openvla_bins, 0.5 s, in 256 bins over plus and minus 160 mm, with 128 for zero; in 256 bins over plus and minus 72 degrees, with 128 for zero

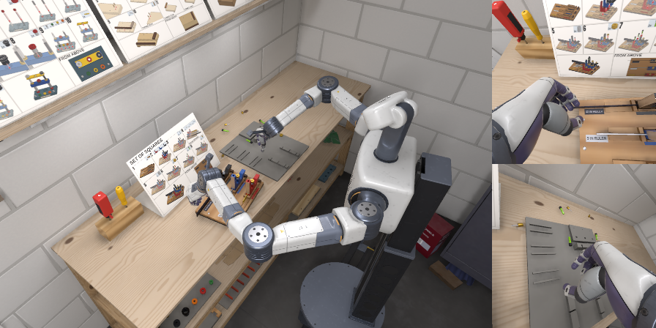R 75 -88 1720, 0 72 69, -29 -67 69, 19, tips 15 23 124, 15 71 125, 6 44 74, -10 40 66, -21 39 60. L -178 130 1452, 27 42 86, 96 -10 -25, 18, tips 15 -31 124, 21 -64 125, 4 -63 125, -12 -64 122, -27 -66 110. Base. Camera 1253, -1 -72 -70

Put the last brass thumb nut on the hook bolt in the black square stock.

179 84 194 129 152 151 51 128 128 128 128 128 128 128 128 128 128 128 128 128 128 128 128 128 128 128 128 128 49 128 128 128 128 128 128 128 128 128 128 128 128 128 128 128 128 128 128
